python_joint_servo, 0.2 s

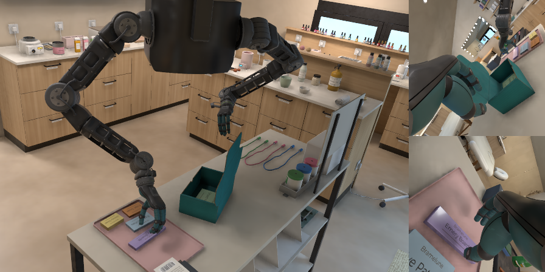R joints 10 47 -74 100 -35 -46 60, 360 -201 919, 31 -31 -90, 81 58 8, 56, tips 15 11 124, 21 82 125, 4 82 125, -12 83 122. L joints -50 60 -74 107 -119 -80 111, -48 211 1060, 58 -3 -82, -69 51 -51, 25, tips 15 -27 124, 21 -67 125, 4 -67 125, -13 -68 122. Torso joints 662. Base. Camera 1311 -389 1770, -84 31 -45, 30 95 11
right.servo_j([0.173, 0.823, -1.297, 1.752, -0.607, -0.809, 1.046])
right.gripper.move(0.056)
right.move_thumb(0.015, 0.011, 0.124)
right.move_index(0.021, 0.082, 0.125)
right.move_middle(0.004, 0.082, 0.125)
right.move_ring(-0.012, 0.083, 0.122)
left.servo_j([-0.869, 1.039, -1.284, 1.861, -2.085, -1.397, 1.929])
left.gripper.move(0.025)
left.move_thumb(0.015, -0.027, 0.124)
left.move_index(0.021, -0.067, 0.125)
left.move_middle(0.004, -0.067, 0.125)
left.move_ring(-0.013, -0.068, 0.122)
torso.move(0.662)
base.move(0.000, 0.000, 0.000)

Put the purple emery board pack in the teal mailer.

right.servo_j([0.167, 0.797, -1.292, 1.691, -0.637, -0.777, 1.073])
right.gripper.move(0.054)
right.move_thumb(0.015, 0.012, 0.124)
left.move_middle(0.004, -0.068, 0.125)
